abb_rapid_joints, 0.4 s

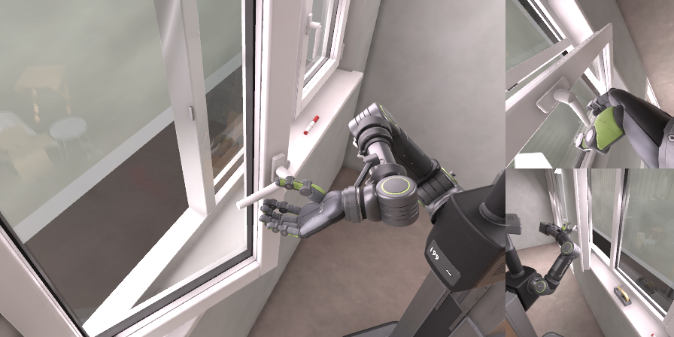R joints 136 28 82 97 60 98 89, 538 -87 444, 83 -48 30, 31 -7 -95, 51, tips 16 16 113, 25 84 114, 6 84 114, -11 92 111, -28 85 96. Torso joints 845. Camera 711 351 952, -20 -70 -68, -96 28 1
MoveAbsJ [135.8,27.8,81.5,96.9,59.9,98.3,89.1], vmax, fine, tool0;
g_MoveTo 51.4;
Set_thumb [16.4,16.3,112.9];
Set_index [25.1,84.0,113.5];
Set_middle [6.1,83.7,114.2];
Set_ring [-11.3,91.5,111.5];
Set_little [-28.3,84.8,96.5];
Set_torso [845.4];

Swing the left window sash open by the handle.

MoveAbsJ [138.5,31.3,87.1,108.9,64.8,99.6,90.9], vmax, fine, tool0;
g_MoveTo 51.5;
Set_thumb [16.5,16.2,112.9];
Set_index [25.0,84.8,113.7];
Set_middle [6.3,83.8,114.5];
Set_ring [-11.3,84.9,111.4];
Set_little [-28.2,85.0,96.4];
